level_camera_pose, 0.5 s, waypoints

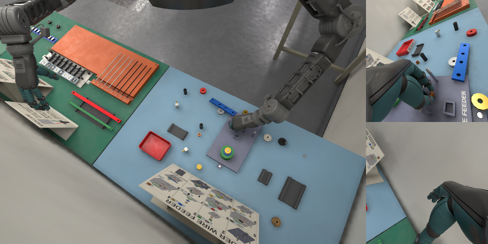R -507 563 379, 0 100 0, -6 0 -100, 96, tips 15 -12 123, 21 106 124, 4 106 125, -13 107 122. L 168 932 376, -2 100 5, 100 2 3, 6, tips 14 -35 124, 25 -58 126, 6 -54 125, -10 -43 56. Base. Camera 974, -9 91 40, 100 10 0
R373641345500600500494500400096t500500500i500500500m500500500r500500500 L542733344498600505600502503006t500500500i500500500m500500500r500500500 B500500500

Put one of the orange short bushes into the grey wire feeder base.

L542736344498600505600502503000t503492498i498509497r500501500
